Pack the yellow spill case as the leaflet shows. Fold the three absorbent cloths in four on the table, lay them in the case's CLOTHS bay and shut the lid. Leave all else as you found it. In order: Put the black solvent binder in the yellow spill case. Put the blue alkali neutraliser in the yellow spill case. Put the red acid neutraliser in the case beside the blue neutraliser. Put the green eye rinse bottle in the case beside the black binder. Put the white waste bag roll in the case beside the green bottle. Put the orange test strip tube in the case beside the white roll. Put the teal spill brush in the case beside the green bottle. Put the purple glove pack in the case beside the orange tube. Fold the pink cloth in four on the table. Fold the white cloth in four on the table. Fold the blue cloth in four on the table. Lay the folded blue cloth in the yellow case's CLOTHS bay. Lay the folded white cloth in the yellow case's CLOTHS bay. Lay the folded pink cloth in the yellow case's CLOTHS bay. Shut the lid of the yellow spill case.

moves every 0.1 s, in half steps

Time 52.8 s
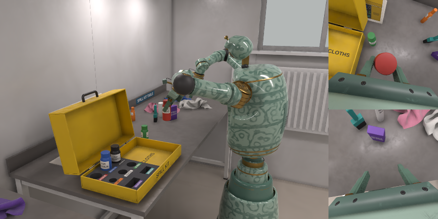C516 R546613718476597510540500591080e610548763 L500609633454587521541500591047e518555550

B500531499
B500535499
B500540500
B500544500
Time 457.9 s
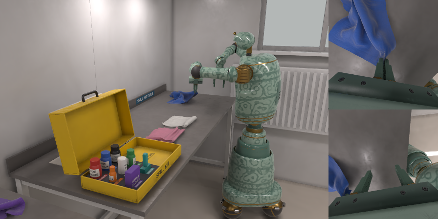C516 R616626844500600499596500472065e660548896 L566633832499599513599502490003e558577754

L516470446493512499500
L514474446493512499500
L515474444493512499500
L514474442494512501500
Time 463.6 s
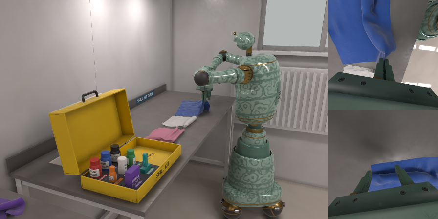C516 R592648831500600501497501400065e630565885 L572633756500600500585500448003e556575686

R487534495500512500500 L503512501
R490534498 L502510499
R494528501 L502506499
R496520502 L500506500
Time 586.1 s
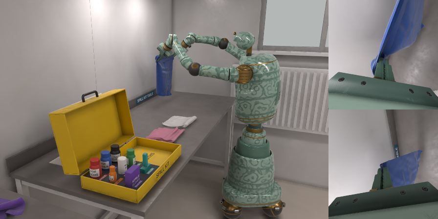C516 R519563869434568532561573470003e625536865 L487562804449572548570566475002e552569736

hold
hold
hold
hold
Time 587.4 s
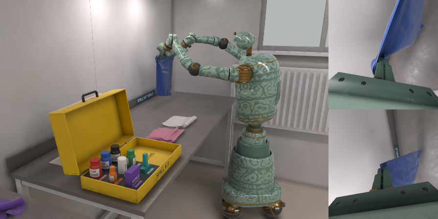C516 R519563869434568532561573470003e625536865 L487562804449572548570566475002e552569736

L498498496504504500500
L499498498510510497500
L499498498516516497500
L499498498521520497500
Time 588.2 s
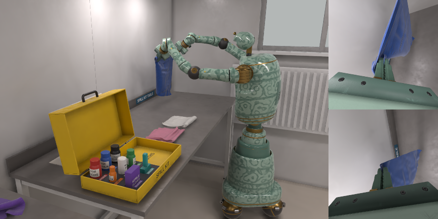C516 R519563869435568532561573470003e625536865 L487562805469560574568568473002e550575731

L501498497526526494500
L501496497526526494500
L501496497522522496500
L503496496519518497500
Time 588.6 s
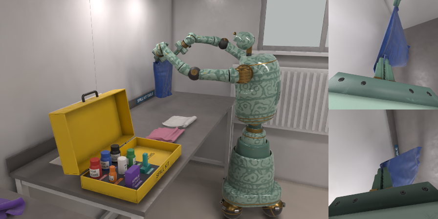C516 R519563869435568532561573470003e625536865 L487562805487547587567570473002e550575732

L503496496514514497500
L501496497510510497500
hold
L501496497503502501500
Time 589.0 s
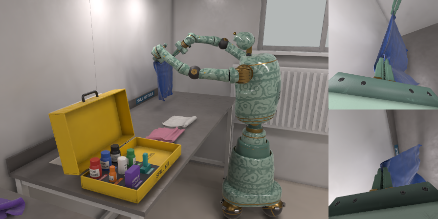C516 R519563869435568532561573470003e625536865 L488562805495541591566570473002e551574733

hold
L501498497
hold
hold
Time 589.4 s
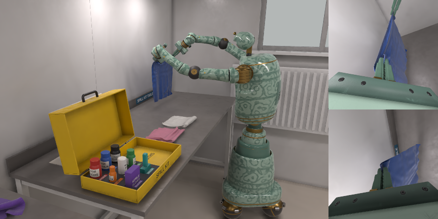C516 R519563870435568532561573470003e625536865 L488562805495540592566570473002e551574733

hold
hold
hold
hold
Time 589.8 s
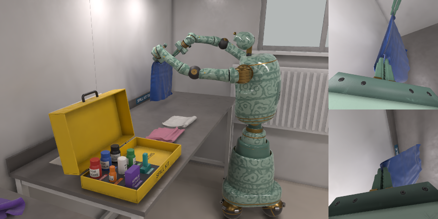C516 R519563870435568532561573470003e625536865 L488562805495540592566570473002e551574733

hold
hold
hold
hold
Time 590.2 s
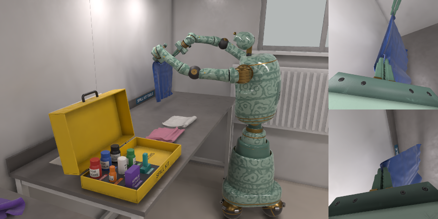C516 R519563870435568532561573470003e625536865 L488562805495540592566570473002e551574733

hold
hold
hold
hold
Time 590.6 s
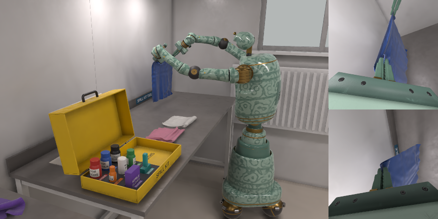C516 R519563870435568532561573470003e625536865 L488562805495540592566570473002e551574733

hold
hold
hold
hold
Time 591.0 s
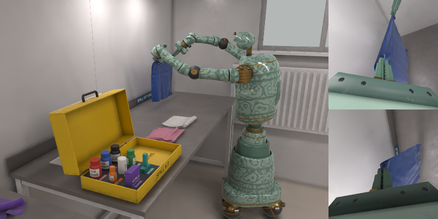C516 R519563870435568532561573470003e625536865 L488562805495540592566570473002e551574733

hold
hold
hold
hold
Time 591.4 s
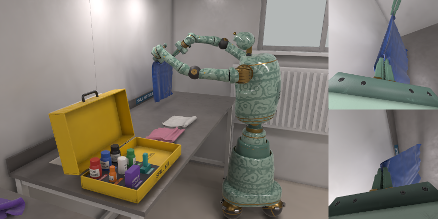C516 R519563870435568532561573470003e625536865 L488562805495540592566570473002e551574733

hold
hold
hold
hold
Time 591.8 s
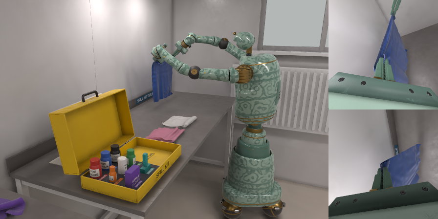C516 R519563870435568532561573470003e625536865 L488562805495540592566570473002e551574733

hold
hold
hold
hold
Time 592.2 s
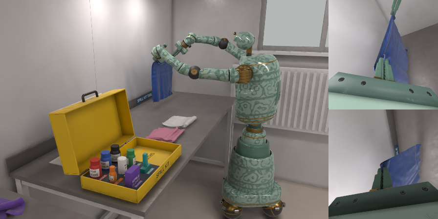C516 R519563870435568532561573470003e625536865 L488562805495540592566570473002e551574733

hold
hold
hold
hold
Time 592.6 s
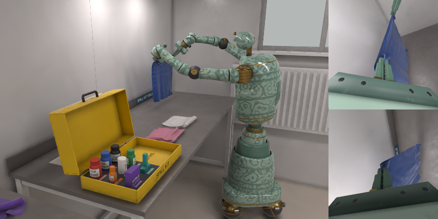C516 R519563870435568532561573470003e625536865 L488562805495540592566570473002e551574733

hold
hold
hold
hold
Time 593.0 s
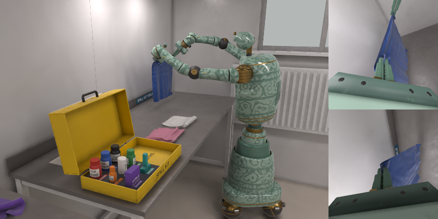C516 R519563870435568532561573470003e625536865 L488562805495540592566570473002e551574733

R503510501 L501510497497500504500
R504524500499500498500 L504526498495500507500
R506540499497500495500 L504540498492502511500
R508548498496500493500 L506548499491504513500
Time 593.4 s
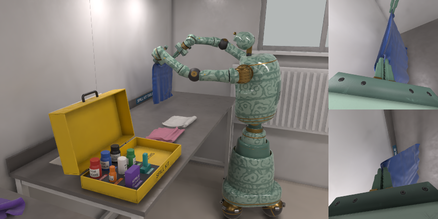C516 R519568869436570532563571469003e625538866 L488567805494543590563572470002e550578732

R513550496496500493500 L512550497491504513500
R521546492496500491500 L521546492489504514500
R531538487495500489500 L531536487487508515500
R540528483495500489500 L538528482488512517500
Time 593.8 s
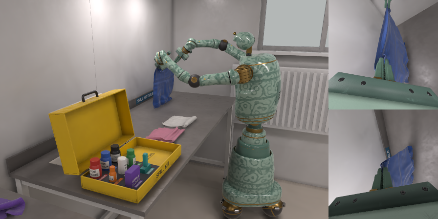C516 R523578868441575529567566467003e626540869 L492577804492549587554575462002e551589728

R547520477495500489500 L547522477487516520500
R552516475494500487500 L552516475487516520500
R552516475494500487500 L552516475486516518500
R550520475495500489500 L553520476488516517500
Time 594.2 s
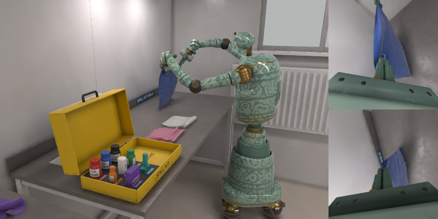C516 R534582863447581526572559464003e631537873 L502582799493556582539578450002e552596721

R549526476496500491500 L549528478490514512500
R545532478 L546532480491510509500
R541536480497500495500 L541536480492508506500
R540540481 L541540480492508506500
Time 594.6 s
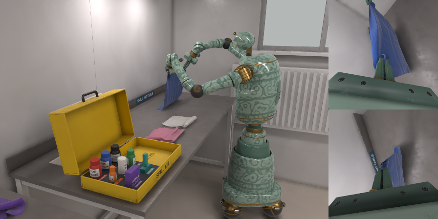C516 R544589858451583524575555463003e635537877 L512589794494561579529577443002e554603713

R538542482497500495500 L540540481492508506500
R540542481 L540540481491508504500e516530474
R540542481498500496500 L540542483491506504500
R540542481498500496500 L542542482492506506500
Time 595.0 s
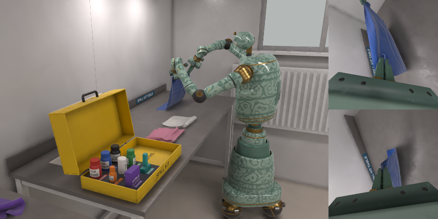C516 R552598854453585523576553462003e638539880 L520598790495565575523574437002e558610707

R540540481497500495500 L540542481492508506500
R540540481 L539542479492508506500
R538542482500500496500 L540540481492506506500
R540542481499500494500 L540540481492506506500
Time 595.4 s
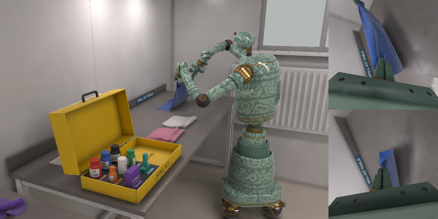C516 R560607850455586523577550461003e638541882 L529607786495569572517572432002e562616700

R540540481497500495500 L540540481493508504500e523524478
R540542481 L540542481491508504500
R538542482498500496500 L538542482492506506500
R540542481497500495500 L540544481492506506500
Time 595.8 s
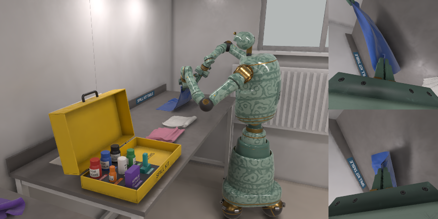C516 R568616846457588521579548461003e638544884 L537616782495573568510568428002e567621695

R540542481497500495500 L540542481492506506500
R540542481498500496500 L538540482492506506500
R540542481498500496500 L540542481491508504500
R540540481497500495500e491512500 L540542481491508504500e528520480
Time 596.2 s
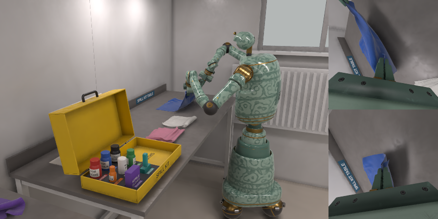C516 R577626842460589520580545460003e637547884 L545625778495577564504564423002e573625689

R540542481497500495500e490512498 L540540481492506506500e531522481
R538542482498500496500 L538540482492506506500e532520480
R538540482498498496500 L538542482491506504500
R540542481497498495500 L538542482493506504500
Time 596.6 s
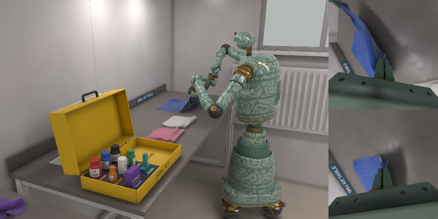C516 R585635837463591519582542460003e634551884 L554635773495580560498560420002e580629684

R540542481497500495500 L540542481492504502500
R538542482497500495500 L537542480489502501500
R538542482497500495500 L537544480488500499500e530512483
R538542482497500495500 L538542482490500498500e533514486
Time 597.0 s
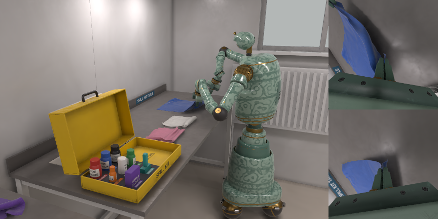C516 R593644833466593517583538459003e631556883 L562644769495584554496554416002e587632680

R534538483497500495500 L534536483493500499500e530512488
R529532486 L531532485493500499500
R522524489498500496500 L523524489494500501500
R516516492 L514516493496502500500
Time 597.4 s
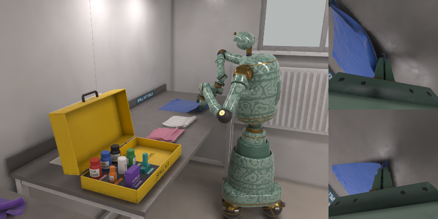C516 R599651830469594516584535459003e628562882 L568651766495586550496550414002e593634677

R509508496 L507508496
R504502498 L504502498
hold
hold
hold
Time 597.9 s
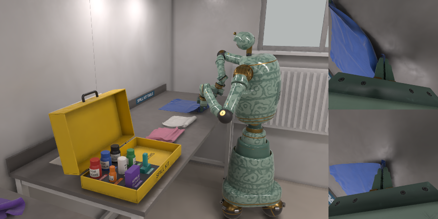C516 R600652830469594515584535459003e627563882 L569652766496587550496549413002e594634677

R502502499498500496500 L500502500
R502506499496500493500 L502504499
R502510499495500489500 L502506499
R504512498493500486510 L501508497498500501510
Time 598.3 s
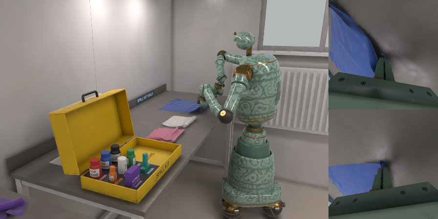C516 R601654830474596513586530458003e628564883 L569653766496587550496550413002e595634677

R505510497492500484505 L503508496498500501505
R508508494490500485523 L505506496500500500510
R512506492490500485500 L504504494
R516502492492500484538 L504500489500500500525
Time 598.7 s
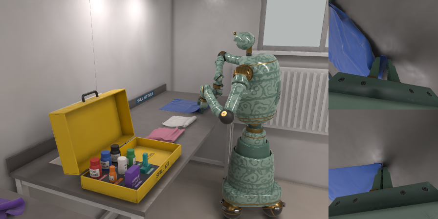C516 R602656829485599507588517456003e629566885 L570654765496587549496549413020e596635676

R516496492493500486500 L504496489
R514492493494500487527 L505494488
R511490495 L505490487
R507486496499500498503 L501484484
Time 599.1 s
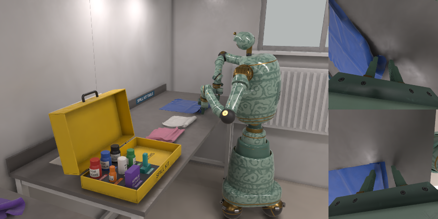C516 R605655827494600503589507456045e630565885 L570653762496587549496549413030e597633673

R507484496 L501484484e502488486
R508482498500500500504 L501484484e503490488
R507482496 L503484483
R505482497 L501484484
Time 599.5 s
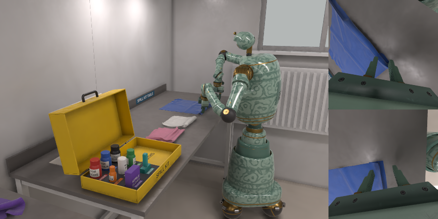C516 R607651827494600503589507456052e631563886 L571650759496587549496549413030e597630669

R505484497 L500486487
R505488497500500500503 L499488489
R504492498 L498492492
R502492499 L498494492
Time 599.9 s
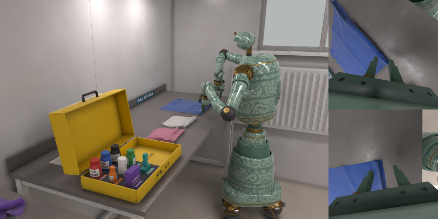C516 R607648826493600503589507456055e632561886 L570647756496587549496549413030e597627667

hold
hold
hold
hold
hold
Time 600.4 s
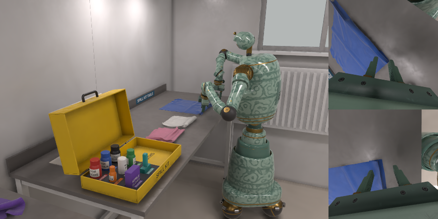C516 R607648826493600503589507456055e632561886 L570647756496587549496549413030e597626666

R498496501 L496496502496494497503
R495494503500500500503 L494494505494488496506
R489492505 L490490507489482496500
R487488506499500498500 L486488507487476495503
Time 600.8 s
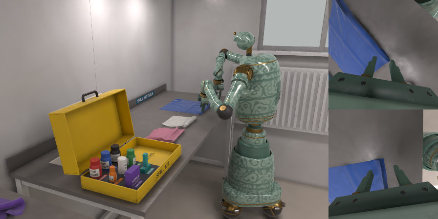C516 R606646827494600503589507456058e633560886 L568646757493590543506544410039e591625668

R487486506 L482488509486474494500
R487488506 L482488509485472492503
R486488507 L482486509483472493500
R486486507500500500504 L482486509484472494504
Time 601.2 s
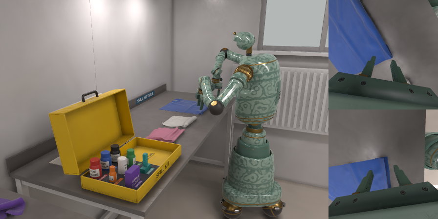C516 R603644828494600503589506456058e633559886 L564643759491595531527532409047e579619674

R486486507 L483488511486474494500
R486486507500500500505 L483488511485474492503
R486488507 L483486511485472492500
R486488507499500498500 L482484509484472494503
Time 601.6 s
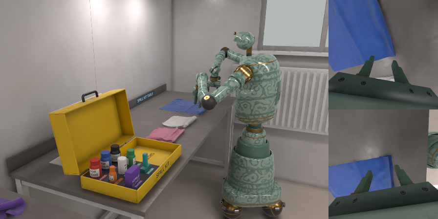C516 R599641830495600503589506456063e634557886 L560641761491598517547520414052e568613683

R485488505 L482486509484474494500
R483488506500500500503 L483488511485474492503
R477490511500500500500e497488495 L480490514485472492500e469474542
R469494513 L477494520488472493505
